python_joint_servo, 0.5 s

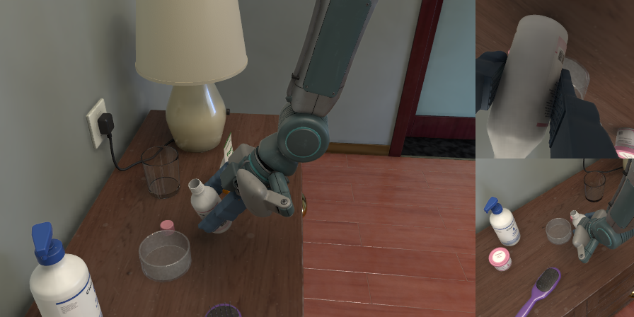R joints -22 55 112 2 -25 -23, 618 233 878, 57 21 -79, -60 77 -23, 46. Torso joints 305. Camera 309 705 1391, 39 -73 -56, -89 -46 -2
arm.servo_j([-0.383, 0.957, 1.955, 0.037, -0.428, -0.394])
arm.gripper.move(0.046)
torso.move(0.305)

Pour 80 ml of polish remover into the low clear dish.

arm.servo_j([-0.358, 0.942, 1.824, 0.034, -0.075, -0.607])
arm.gripper.move(0.043)
